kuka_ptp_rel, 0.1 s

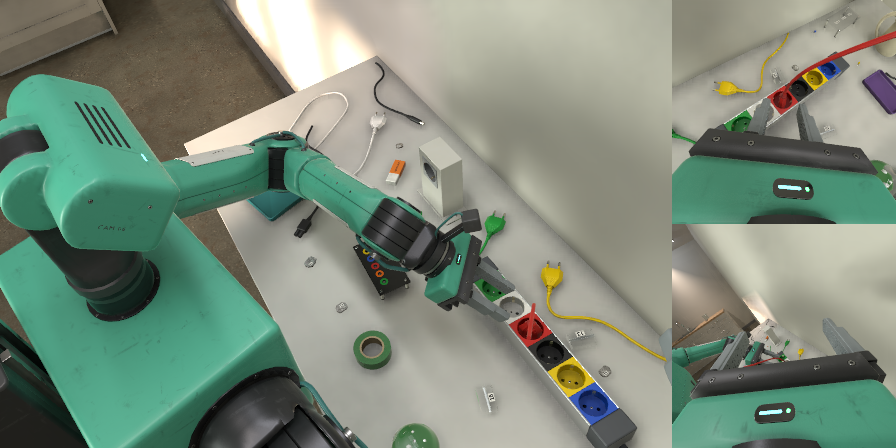R joints 4 48 46 117 -64 76 -12, 453 -451 360, 65 76 -7, 71 -63 -30, 110. L joints 58 12 -75 118 -145 71 38, 472 -169 108, 39 -64 -66, -85 -53 0, 40. Torso joints 570. Camera 62 -488 944, 30 57 -76, 76 -63 -17

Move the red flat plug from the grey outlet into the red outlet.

L: PTP_REL {A1 0.58, A2 0.70, A3 0.85, A4 1.78, A5 1.03, A6 1.30, A7 0.44}
